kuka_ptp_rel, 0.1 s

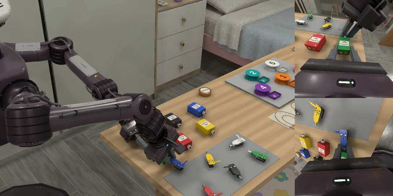R joints 39 126 -48 119 -46 19 6, 384 -509 21, 43 4 -90, -88 -18 -43, 15. L joints 89 -21 -103 70 -10 -5 -84, 380 -442 24, 8 -92 -37, -100 -9 0, 40. Torso joints 464. Camera -225 -1129 803, 54 65 -54, 77 -64 0

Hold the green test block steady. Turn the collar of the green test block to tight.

R: PTP_REL {A1 -5.29, A2 -1.69, A3 6.14, A4 -2.62, A5 -5.11, A6 1.33, A7 0.67}
R: GRIP(10.1)
L: GRIP(34.8)
